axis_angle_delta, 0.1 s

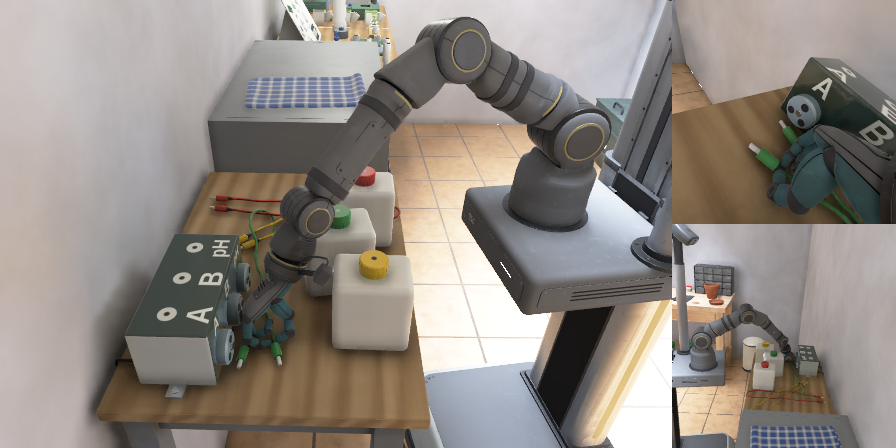R 571 175 -1, -21 21 -95, 97 14 -18, 1, tips 15 29 91, 15 48 91, 5 36 62. Base. Camera 563 714 591, -13 -81 -57, -99 15 1

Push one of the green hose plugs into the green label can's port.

position: -0.2 0.0 -0.2; rotation: -0.11 0.99 -0.03 0.4; thumb: 0.0 0.3 0.0; index: 0.1 -0.4 0.0; middle: 0.0 0.0 0.1
base: 0.0 0.0 0.0
